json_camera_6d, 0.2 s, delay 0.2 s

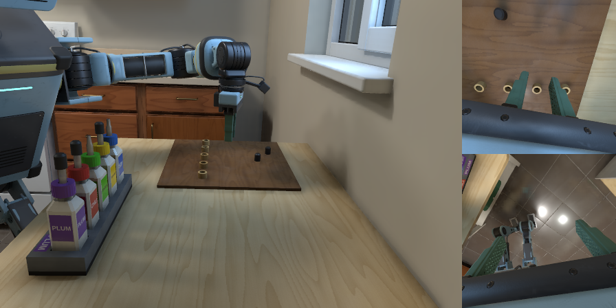R -544 -60 459, -4 95 32, -60 23 -76, 110. L -3 -52 981, -4 94 33, -16 32 -94, 34. Base. Camera 1153, 4 -95 -32
{"right": {"position": [-0.544, -0.060, 0.459], "rotation": [0.798, 0.223, -0.560, -0.601, 0.234, -0.764], "gripper": 0.110}, "left": {"position": [-0.003, -0.052, 0.981], "rotation": [0.987, 0.093, -0.135, -0.157, 0.315, -0.936], "gripper": 0.034}, "base": [0.000, 0.000, 0.000]}

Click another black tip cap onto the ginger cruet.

{"right": {"position": [-0.544, -0.060, 0.459], "rotation": [0.798, 0.224, -0.560, -0.601, 0.234, -0.764], "gripper": 0.110}, "left": {"position": [0.068, -0.034, 1.055], "rotation": [0.998, 0.051, -0.037, -0.051, 0.324, -0.945], "gripper": 0.034}, "base": [0.000, 0.000, 0.000]}
